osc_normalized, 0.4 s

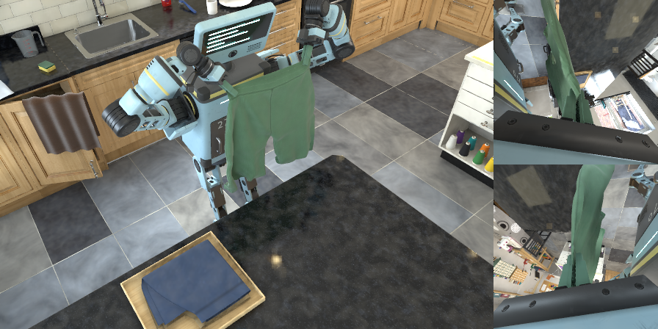R 277 -124 1434, 35 54 -76, -91 0 -42, 3. L 281 205 1434, 34 -56 -76, 90 -2 43, 3. Base. Camera 1294 -764 2229, -60 40 -69, 59 81 -4

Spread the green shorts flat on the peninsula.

[0.003, 0.000, -0.104, 0.009, 0.028, 0.006, 0.94, -0.004, -0.002, -0.104, 0.002, 0.041, 0.005, 0.99, 0.000, 0.000, 0.000]
